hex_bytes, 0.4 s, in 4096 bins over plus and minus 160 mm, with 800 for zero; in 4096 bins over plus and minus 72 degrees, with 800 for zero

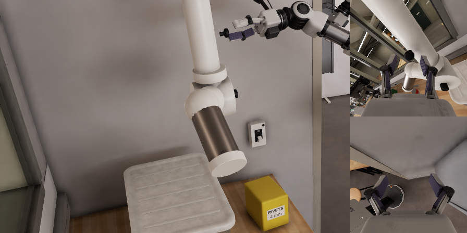R 599 681 2015, -64 76 -8, -3 7 100, 96. L 126 380 1300, -95 0 -32, -22 74 64, 58. Camera 2202, -6 44 90, 99 14 0

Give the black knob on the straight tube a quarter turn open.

80C7F280A8008008000007F97FD948787881806656
